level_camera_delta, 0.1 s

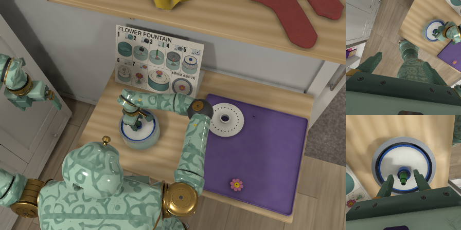R -229 1290 618, 0 100 0, -33 0 -94, 54. L -483 912 504, 1 100 0, 100 -1 -1, 110. Base. Camera 2279, -5 89 45, 100 6 0

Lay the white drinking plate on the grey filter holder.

R522484503500500500500 L500500500
